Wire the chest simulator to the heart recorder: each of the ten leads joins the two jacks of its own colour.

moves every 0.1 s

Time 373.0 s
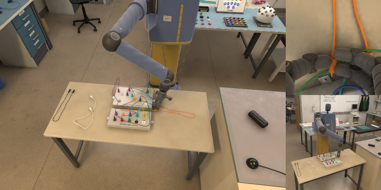C551 R534813483490599507446500416002t500487658i515509659m485512660e455669496

Rt500517488i500488492m500485491
Rt500504496i500500498m500497497
Rt500494500i500509500m500506499
Rt500493501i500510501m500507500
Rt500493502i500510502m500507501
Rt500496501i500507502m500506501
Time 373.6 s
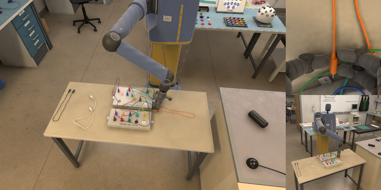C551 R534813483490599507446500416014t500481658i515517659m485518659e455669496

Ri500506502m500504501
Ri500505502
Rt500501500
Rm500500501
hold
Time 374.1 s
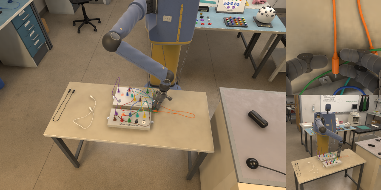C551 R534813483490599506446500416019t500479659i515520659m485521660e455669496

R500498501i500503503
R500494501m500499500
R500488501i500501502e498492501
R501482501i500499500m500498499e499486501
R501479501i500497499e496487502
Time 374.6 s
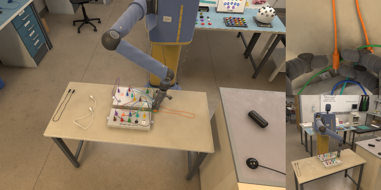C551 R534809483490599506446500416019t500480659i515522662m485520660e454666496

R501480501e496489502
R501486501i500498499
R501492500
Ri500499499
hold
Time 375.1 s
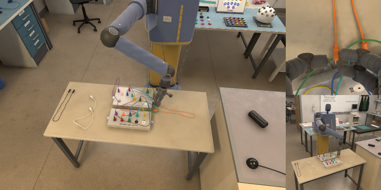C551 R534803483490599507446500416017t500480659i515519660m485519660e453662496

hold
R501508498500511500500
R501516495500520500500
R500519496500515500500
R500515499
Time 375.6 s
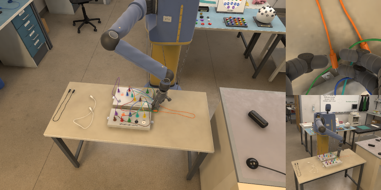C551 R534809481491599509432500427017t500480659i515519660m485519660e453667496

R501511502
R502507502
R501503501
hold
hold
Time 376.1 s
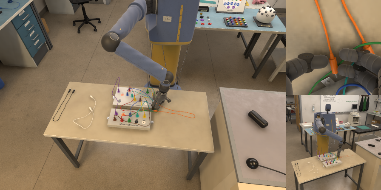C551 R534813481491599508432500427017t500480659i515519660m485519660e453670496

hold
R501500501m500500501
R501501501
hold
hold
R501500501
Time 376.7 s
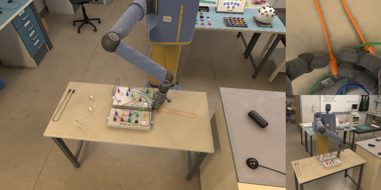C551 R534813481491599508432500427016t500480659i515519660m485519660e453670496

Ri500500501
R501501501
R501502501
hold
R501502501m500501500
Ri500501502
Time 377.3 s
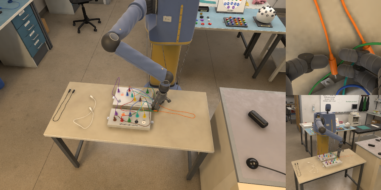C551 R534813481491599508432500427016t500480659i515518659m485518660e453670496

hold
hold
R500502503
R498502504i500502503
R498502504
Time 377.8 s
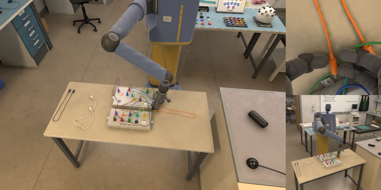C551 R534813481491599508432500427016t500480659i515518659m485518660e453670496

Rm500502501
hold
hold
Rt500505500i500497502m500496501
R499502503i500496501
Rt500505500i500496501m500495500
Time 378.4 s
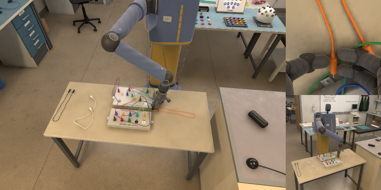C551 R534813481491599508432500427012t500482659i515517659m485517660e453670496

R500502503t500504500i500496501m500495500
Rt500499500i500496501m500501500
Rt500503498i500498500m500497499
Rt500513491i500491495m500489494
Rt500513492
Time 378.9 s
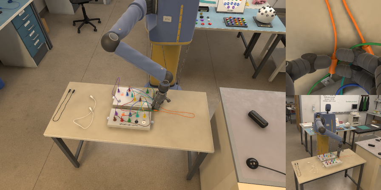C551 R533813482491599508432500427004t500486658i515512659m485513659e453670496

Rt500509495i500493497m500492496
Rt500506497i500495499m500494498
Rt500504498i500497500m500496499
Rt500502500i500499501m500498500
R500500502
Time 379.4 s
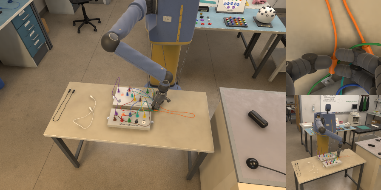C551 R533813482491599508432500427004t500486658i515512659m485513660e453670496

R500498502
R500495502m500497499
R501490502t500503498
R501483501i500498499
R501477501
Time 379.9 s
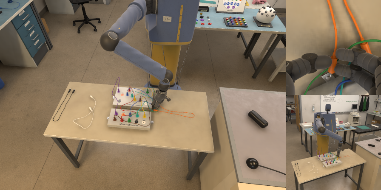C551 R533811482491599508432500427005t500486659i515513660m485513660e452668497

R501480501
hold
hold
R501499501
hold
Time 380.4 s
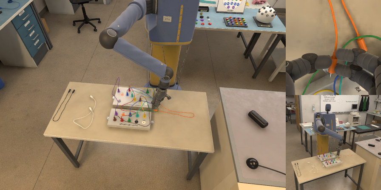C551 R533805482491599508432500427004t500486658i515513660m485513660e451665497

hold
hold
R500482501t500504498i500497499m500496498e497487502
R497463502500501500500
R488449504499504500500t500505497m500495498
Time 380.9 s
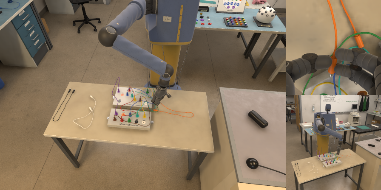C551 R533798482491599508431500427004t500486658i515512660m485512660e449659498

R479446507498509499500t500506497i500496498
R475454508496523496500m500495498
R476467508495537494500m500494498e443494534
R478479507495544492500t500507496i500495498m500494497e445502536
R482484506495546491500e447509537
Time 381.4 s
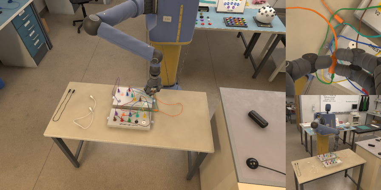C551 R522778485500600503408501460003t500486659i515512660m485512660e424651513

R483488507497546490500t500508495i500494497m500493496e449514539
R483491507499545488500e450516542
R481494506500544487500t500510494m500492496e452518545
R481496506502545486500e453521548
R482499507504545485500i500493496m500491496e455523550
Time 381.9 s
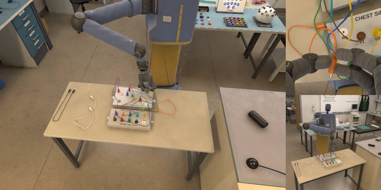C551 R511773488520597491415522547003t500487659i515511660m485512660e399658535

R483499506505544485500e460522549
R483499506506543484500t500511493i500492496e462521552
R482500507508542482500e464521556
R482500507509541481500t500512493m500490495e467518557
R482499506511541480500
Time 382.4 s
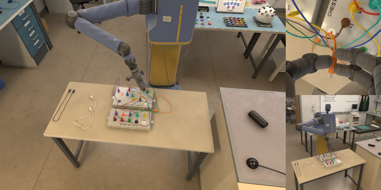C551 R503774490536591481475529592003t500487659i515511660m485512660e380668561

R482499506513540480500t500513492i500491495m500489495
R482500506514539479500
R482500506515538478500t500514491i500490494m500488494
R482500507516537477500
R482500507517535476500
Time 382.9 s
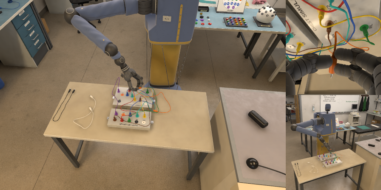C551 R493774493553580470555494583002t500487659i515511660m485512660e370675588

R482500507519534475500t500515490i500489494m500487493
R483500506520533474500
R483500506521532473500
R483500506523530473500t500516489i500488493m500486492
R482500506524529472500
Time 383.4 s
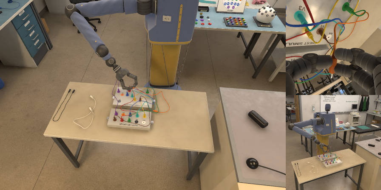C551 R483774496567564462574439527002t500487659i515511660m485512660e365677609

R483500506524528471500t500517488i500488492m500485492
R483501507525526471500
R483501507527524471500
R483500506528522470500t500518487i500487491m500484491
R483500506528520469500
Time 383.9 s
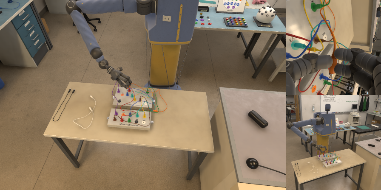C551 R474774498577547456531413462002t500487659i515511660m485512660e364676621

R483501506529519469500
R483501506529517469500t500520486i500485491m500482490
R484501506530516468500
R483503506530514468500t500521485i500484490m500481489
R484506506530511469500
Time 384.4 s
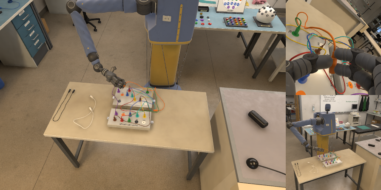C551 R465775501583526451470448420002t500487659i515511660m485512660e364677624

R484518506527508472500
R484531506522507476500t500522484i500483489m500480489
R490537504513504485500e503520466
R498535502e504518467
R501522500t500523482i500482488m500479487e503511475
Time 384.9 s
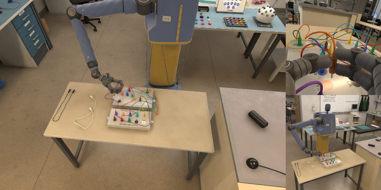C551 R458787503585514450451489414002t500487659i515511660m485512660e365684613

R502509501e502506488
hold
hold
R501498501
hold
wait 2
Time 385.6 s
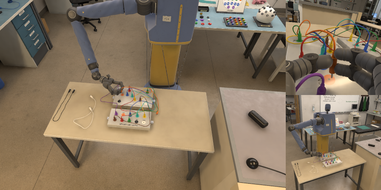C551 R458792503585514450451489414002t500487659i515511660m485512660e366685610

hold
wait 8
R502502500504501498500
R504505500507501496500e501507496
R504506499505501497500
R503505500
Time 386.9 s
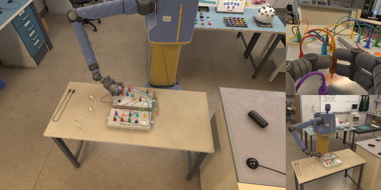C551 R459794502585514450450497414002t500487659i515511660m485512660e366687609

R503503499
R504503499500500500500
R504503499
R504503499
R502503500
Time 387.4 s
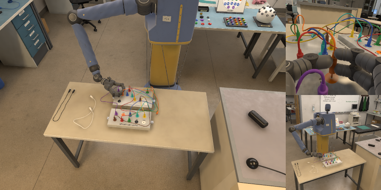C551 R461796501585514450450497414002t500487659i515511660m485512660e367689607

R501503501
R501502501
hold
hold
hold
R498502503
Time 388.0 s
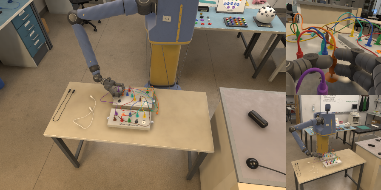C551 R460797501585514450450497414002t500487659i515511660m485512660e367689606

R496503504
R494504505
R493505506
R494506505
R496507504t500524481i500481488m500478486
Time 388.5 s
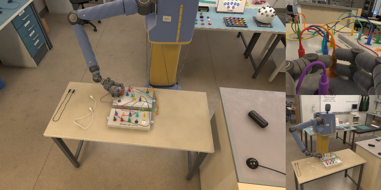C551 R459798502586513450450497414002t500487659i515510660m485512661e367690606

R497508503
R497509502
hold
hold
R498505502t500525481
R499503502t500522484i500484490m500481487
